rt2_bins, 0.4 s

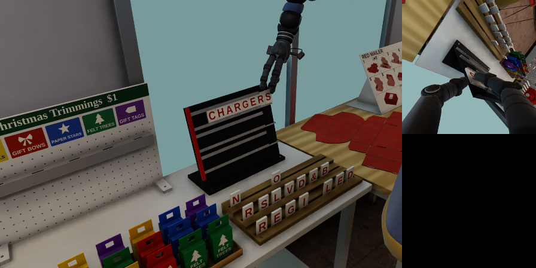R 765 -437 248, -4 52 -85, -40 77 49, 31, tips 0 -12 177, 15 20 178, -15 62 178. Camera 78 490 627, 69 -58 -43, -67 -74 -9

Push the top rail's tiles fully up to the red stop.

0 129 124 126 120 118 132 204 128 128 128 128 128 128 128 128 128
